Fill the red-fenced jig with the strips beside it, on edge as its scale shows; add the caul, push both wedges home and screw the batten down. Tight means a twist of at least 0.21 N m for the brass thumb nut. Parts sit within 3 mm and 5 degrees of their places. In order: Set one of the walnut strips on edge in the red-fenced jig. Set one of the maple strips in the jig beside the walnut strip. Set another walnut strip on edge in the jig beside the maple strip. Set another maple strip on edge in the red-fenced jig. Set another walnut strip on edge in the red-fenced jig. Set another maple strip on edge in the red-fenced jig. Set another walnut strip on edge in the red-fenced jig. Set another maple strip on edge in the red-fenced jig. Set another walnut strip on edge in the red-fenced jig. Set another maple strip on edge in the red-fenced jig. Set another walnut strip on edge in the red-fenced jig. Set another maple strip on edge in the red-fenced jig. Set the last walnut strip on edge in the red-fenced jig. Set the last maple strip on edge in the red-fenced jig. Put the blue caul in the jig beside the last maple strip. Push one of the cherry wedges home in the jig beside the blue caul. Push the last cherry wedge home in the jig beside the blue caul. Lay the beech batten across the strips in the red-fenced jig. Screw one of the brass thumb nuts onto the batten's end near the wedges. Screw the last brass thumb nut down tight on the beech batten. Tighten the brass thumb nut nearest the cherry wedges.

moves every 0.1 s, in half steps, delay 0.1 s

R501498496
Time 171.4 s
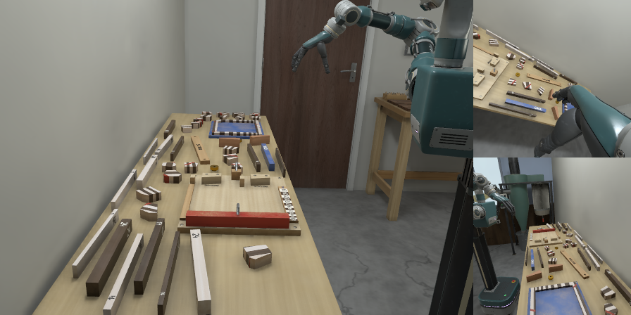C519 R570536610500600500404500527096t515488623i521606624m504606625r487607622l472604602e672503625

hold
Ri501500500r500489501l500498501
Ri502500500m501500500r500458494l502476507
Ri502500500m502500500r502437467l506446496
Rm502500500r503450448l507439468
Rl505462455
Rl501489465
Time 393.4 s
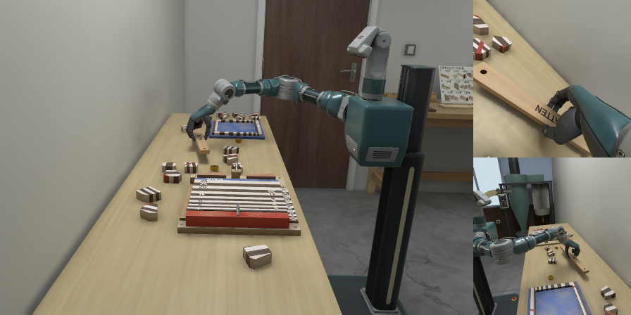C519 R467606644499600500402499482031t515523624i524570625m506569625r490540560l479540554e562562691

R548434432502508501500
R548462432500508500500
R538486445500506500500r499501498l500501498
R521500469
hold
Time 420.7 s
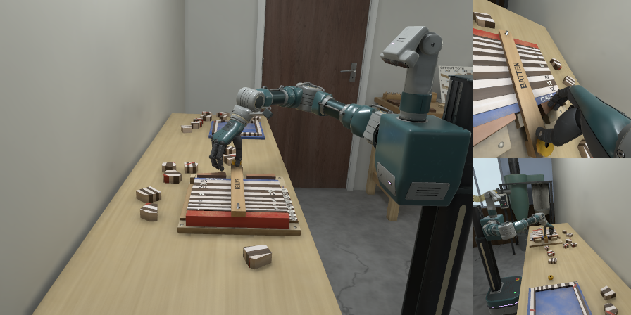C519 R493606546500600500422500437041t523519625i524576625m506576626r490540566l479539560e569564620

R493500533t493501499
R514498539t496497500
R533496532t499496501
R545496522
R549498504
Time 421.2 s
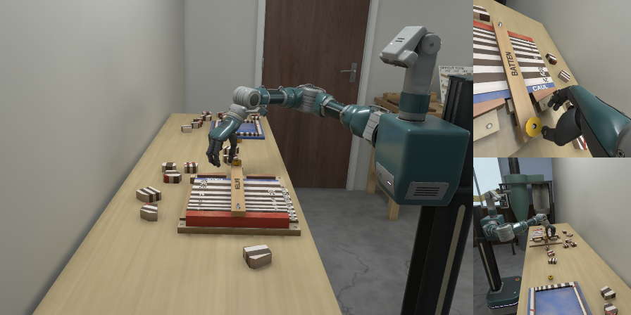C519 R495606556500600499422499437042t515519625i524576625m506576626r490540566l479539560e577567625

R548500489e528498516
R532500488
hold
hold
hold
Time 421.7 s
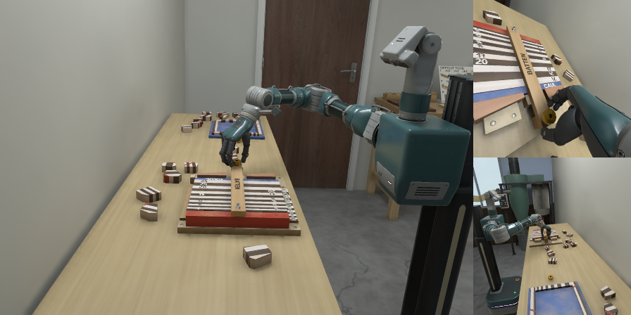C519 R503606555499600500422499437043t515518625i524576625m506576626r490540566l479539560e580566627

hold
R503490499t500499500i499501500m500501500
R502480501502502501500
R502472518502508501500i500501500
R504470539500518500500
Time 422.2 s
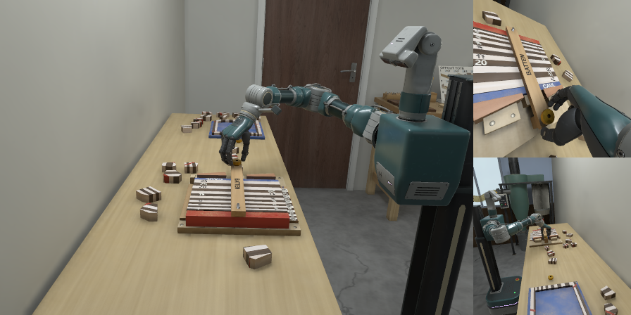C519 R503604556500600500422500438044t515517625i523576625m506577626r490540566l479539560e581565627

R505478578500536500500
R508490608500550500500
R509498621500554500500
R509500623502556501500
R507500623502556501500
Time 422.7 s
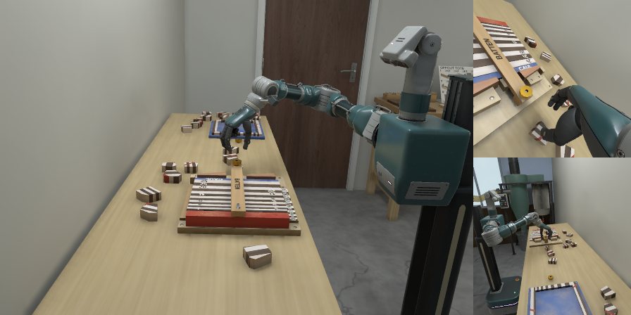C519 R504600578500600499405499468044t515517625i524577625m506577626r490540566l479539560e593568633

R507498623502556501500e549510512
R509498623503556499500e539506509
R509498623503556499500
R507498623502556501500
R507498623502556501500
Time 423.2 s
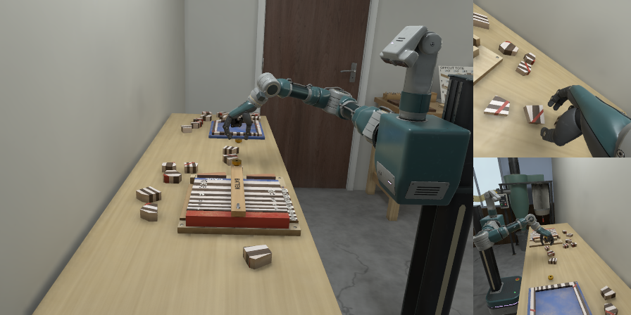C519 R506600613500600500402500521045t515517625i524577625m506577626r490540566l479539560e605571636

R507498623502556501500
R507498623502556501500
R507498623503556499500
R507498623503556499500
R507500623502556501500e475488494
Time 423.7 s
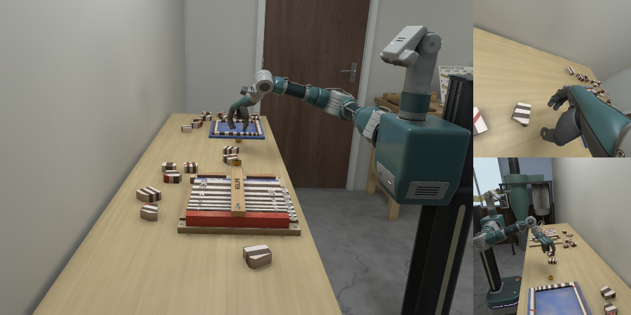C519 R508600648500600500427500568045t515517625i524577625m506577626r490540566l479539560e606572637

R507508616502552501500e467484493
R506532595502544501500
R504558569502532501500
R502562537502518501500
R501550511
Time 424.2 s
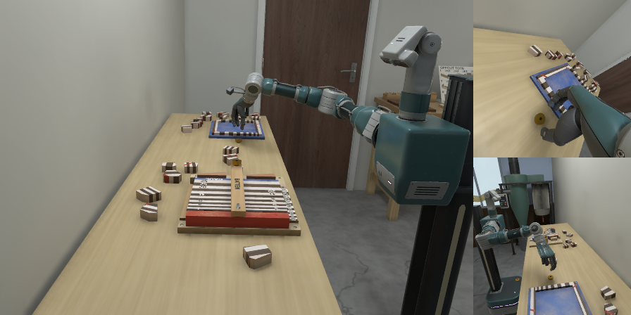C519 R509610677500600500464500593045t515517625i524577625m506577626r490540566l479539560e599571635

R501528498
R503510499
R503502499
hold
hold
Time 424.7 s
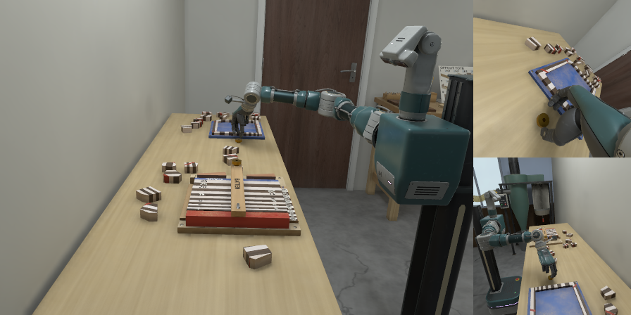C519 R509615678500600500465500594045t515517625i524577625m506577626r490540566l479539560e599572635

hold
R503510497500498500500t500506500i500495500m500494500
R506524496499496502500
R505530497499496502500t500506500i500495500m500494500
R503526497t500506500i500495500m500494500
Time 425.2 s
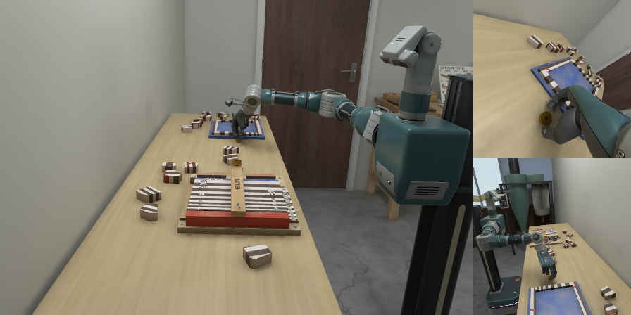C519 R510619678499600500464500593035t515522625i524572625m506572626r490540566l479539560e600573635

R503516497t500505500i500495500m500494500
R503506497500500500500t500506500i500495500m500494500
Rt500501499i500495500m500499499
Rt500503499i500499500m500498499
Rt500511497i499496499m500494498r500500499l500500499
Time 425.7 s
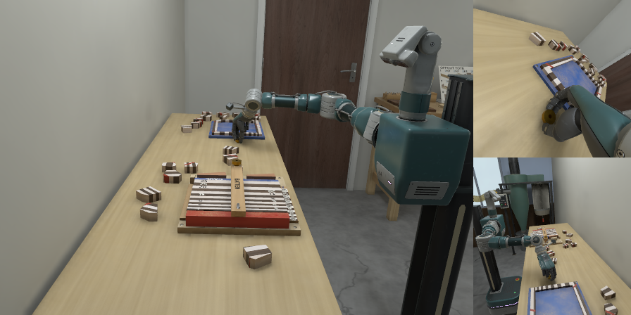C519 R510622678499600500463500593026t515525625i524566626m506567625r490540566l479539560e601574636

R501498498t501519495i499494498m500491497r500500497l500500497
R501492498t502520494i499492497m500490496
R503484499r500500497l501500497
R503460499t501519494r500500497l501501498
R501436496i498492498r500500497l501501498
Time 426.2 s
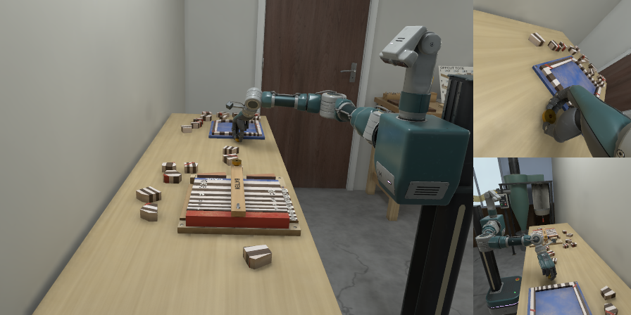C519 R510620678500600500463500593023t516528624i524566625m506566625r490540562l479539556e601574636

R501414492500498500500t501520494i498491498m500489496r500500497l500500498
R501404484500492500500t501521494i498490498m500488496r500500497l500500498
R500412451500478500500t501521493l500500498
R499432415501464498500r500501498l500501498
R497462389500452500500
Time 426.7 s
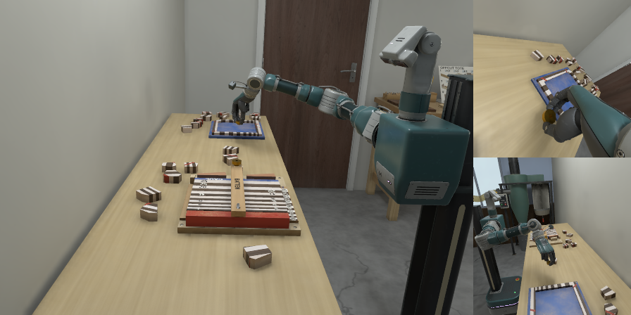C519 R509597668500600500449500586023t516528624i524566625m507566626r491540558l479540553e602571636

R498486375500444500500
R498498368500442500500i499490497m499488495r499501499l500501499
R496500368498442499500e518500502
R496502368498442499500
R498500368498440499500r500501499
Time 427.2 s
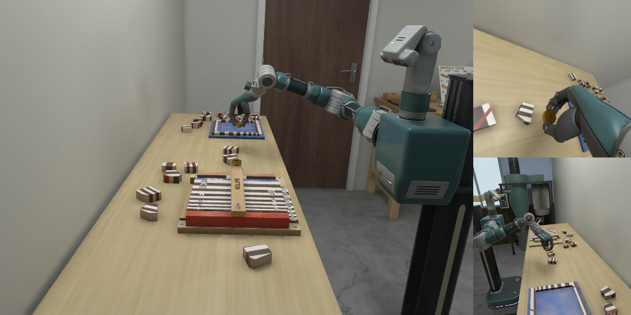C519 R508595633500600500412499548022t516528624i524566625m506566626r490541557l478542551e607572637

R498502368498440499500
R496500368498442499500
R495500365498442499500e475488494
R495502365498440499500e467480491
R496500368496440499500
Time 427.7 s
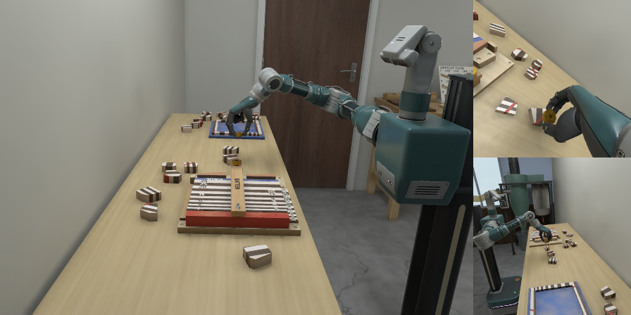C519 R507595601500600501400500500022t516528624i524566625m506566626r490542556l478542551e603570636

R498500368496442499500
R496500368498442499500
R497500366498442499500
R497500366498442499500e432480471
R496500368498442499500e426478462
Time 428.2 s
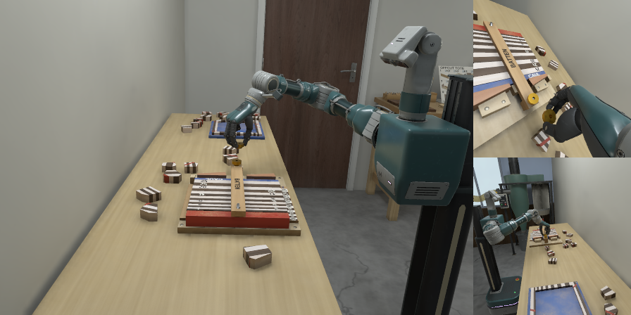C519 R506596562501600500418501443022t516528624i524566625m506566626r490542556l478542551e585564629

R496498368497442501500
R496500370497442501500
R496500370498442499500
R496500368498442499500e412496424
R498500368498442499500e415498414
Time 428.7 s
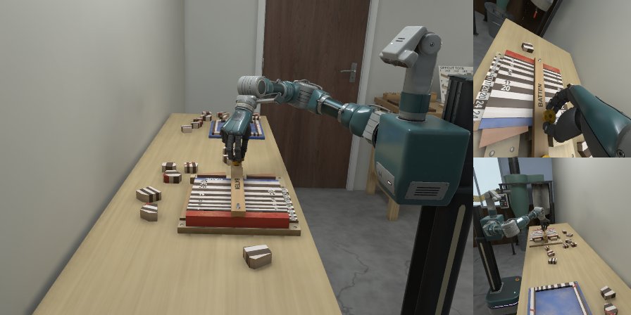C519 R504595530501600500456501410022t516528624i524566625m506566626r490542556l478542551e566561616

R498498370498442499500e417504402
R498498370498442499500e420512388
R498500368499442502500e429514379
R498500370499442502500e438512365
R498500375499444502500e453508359
